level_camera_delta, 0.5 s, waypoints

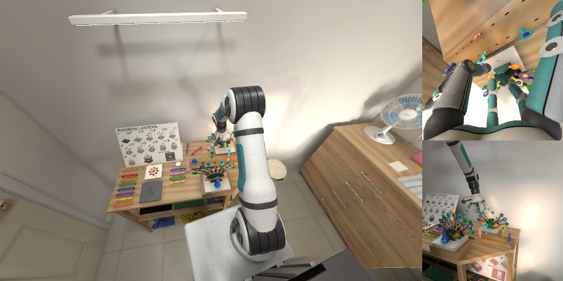R 90 764 662, 16 98 8, -18 -5 98, 22, tips 0 -19 146, 113 -36 129, 12 15 146, -11 16 147, -112 -36 130. Base. Camera 938, 0 74 67, 100 0 0

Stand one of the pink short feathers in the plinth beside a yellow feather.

R540584441497502523501t500500500i500500500m500500500r500500500l498499498
